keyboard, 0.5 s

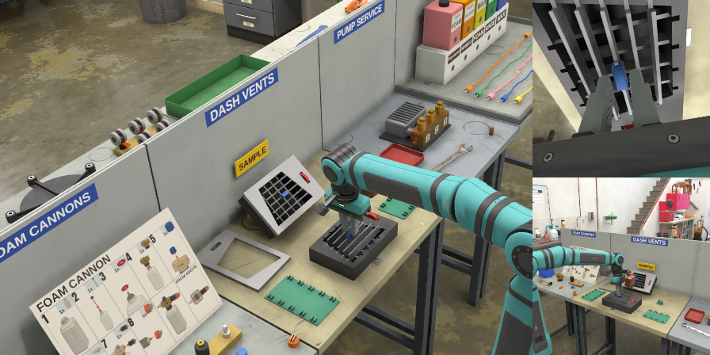R 128 1155 1380, 8 99 10, -78 0 62, 18. Camera 1234, -5 58 82, 100 8 0

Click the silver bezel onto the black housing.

> a47 r8 w3 k1 q19 j1
